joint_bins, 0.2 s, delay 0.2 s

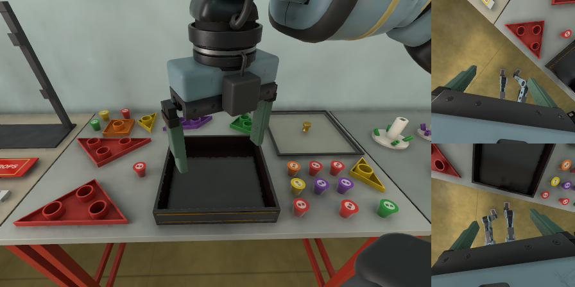R joints 151 39 -87 114 -60 100 -102, 405 -150 258, 0 0 -100, 0 -100 0, 110. L joints 157 38 -101 88 -64 102 -130, 523 225 282, 0 0 -100, 0 -100 0, 110. Torso joints 329. Base. Head -28 39. Camera 214 -39 441, 69 -37 -63, -47 -88 0

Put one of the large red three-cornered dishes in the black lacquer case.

128 128 128 129 128 128 129 255 128 129 128 129 128 128 129 255 128 165 121 104 128 128
